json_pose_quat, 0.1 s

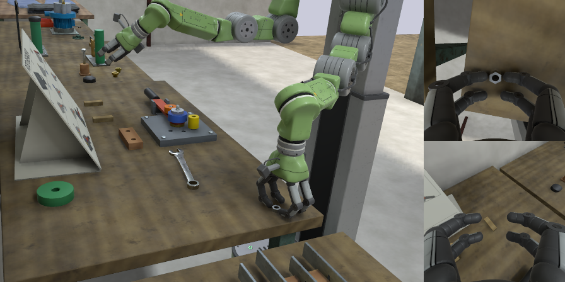R 706 -283 1060, 58 -46 -67, -62 -79 0, 39, tips 19 -27 130, 18 28 130, -18 27 130, -18 -28 130. L 483 507 888, 0 -1 -100, 24 -97 1, 24, tips 19 21 130, 18 -19 130, -18 -19 130, -18 18 130. Base. Camera 1017 1225 1424, -40 -83 -39, -91 41 7
{"right": {"position": [0.706, -0.283, 1.060], "rotation": [0.133, 0.865, -0.297, 0.382], "gripper": 0.039, "thumb": [0.019, -0.027, 0.130], "index": [0.018, 0.028, 0.130], "middle": [-0.018, 0.027, 0.130], "ring": [-0.018, -0.028, 0.130]}, "left": {"position": [0.483, 0.507, 0.888], "rotation": [0.003, 0.993, 0.122, 0.000], "gripper": 0.024, "thumb": [0.019, 0.021, 0.130], "index": [0.018, -0.019, 0.130], "middle": [-0.018, -0.019, 0.130], "ring": [-0.018, 0.018, 0.130]}, "base": [0.000, 0.000, 0.000]}

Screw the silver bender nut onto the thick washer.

{"right": {"position": [0.706, -0.282, 1.060], "middle": [-0.018, 0.028, 0.130]}, "left": {"position": [0.483, 0.506, 0.887], "rotation": [0.003, 0.993, 0.122, -0.001], "gripper": 0.017, "thumb": [0.019, 0.018, 0.131], "index": [0.018, -0.015, 0.130], "middle": [-0.018, -0.015, 0.130], "ring": [-0.018, 0.014, 0.131]}}
